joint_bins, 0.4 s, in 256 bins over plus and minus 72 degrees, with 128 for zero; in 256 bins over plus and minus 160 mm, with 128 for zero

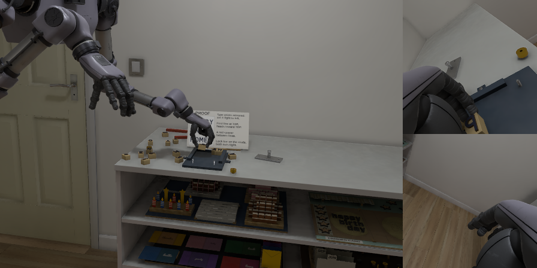R joints 12 36 131 -147 99 -157, 430 -247 345, 0 0 -100, 100 0 0, 96, tips 15 -12 123, 26 105 124, 5 106 125, -16 106 122, -40 102 103. L joints -20 21 100 -7 -43 42, 381 429 68, 8 3 -100, -91 -41 -9, 27, tips 15 -25 124, 22 -67 125, 5 -68 125, -12 -42 57, -28 -39 51. Torso joints 783. Base. Camera 1062 -1072 558, -40 88 -26, 90 42 4

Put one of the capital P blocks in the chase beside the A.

128 128 128 128 128 128 255 128 128 128 128 128 128 128 128 128 128 128 128 128 128 128 142 115 114 88 96 185 32 128 128 128 128 128 128 128 128 128 128 128 128 128 128 128 128 128 128 128
